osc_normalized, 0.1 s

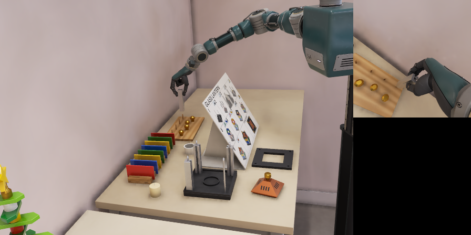R 526 -543 154, 1 0 -100, 94 -34 1, 18, tips 15 31 124, 24 64 125, 7 64 125, -10 42 57, -22 41 52. Base. Camera 676 1216 714, -6 -93 -36, -99 10 -9

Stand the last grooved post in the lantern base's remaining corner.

[0.006, 0.090, 0.029, 0.000, 0.000, 0.000, 0.94, 0.000, 0.000, 0.000, 0.000, 0.000, 0.000, 0.000, 0.000, 0.000, 0.000, 0.000, 0.000, 0.000, 0.000, 0.000, 0.000, 0.000, 0.000]
